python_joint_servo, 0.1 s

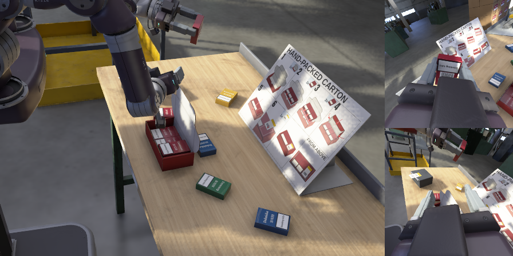R joints 19 26 45 93 -87 -74 -11, 476 -101 272, 42 87 -25, 85 -28 44, 75. L joints 8 28 36 95 -40 -62 -14, 616 135 317, 87 -46 -19, -49 -75 -45, 54. Torso joints 856. Base. Camera 267 -1070 858, 23 76 -61, 97 -24 7
right.servo_j([0.324, 0.457, 0.788, 1.625, -1.520, -1.300, -0.198])
right.gripper.move(0.075)
left.servo_j([0.133, 0.484, 0.624, 1.658, -0.697, -1.086, -0.238])
left.gripper.move(0.054)
torso.move(0.856)
base.move(0.000, 0.000, 0.000)

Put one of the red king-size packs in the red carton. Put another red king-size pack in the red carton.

right.servo_j([0.338, 0.493, 0.771, 1.588, -1.785, -1.555, -0.225])
left.servo_j([0.145, 0.457, 0.650, 1.695, -0.979, -1.255, -0.248])
left.gripper.move(0.051)
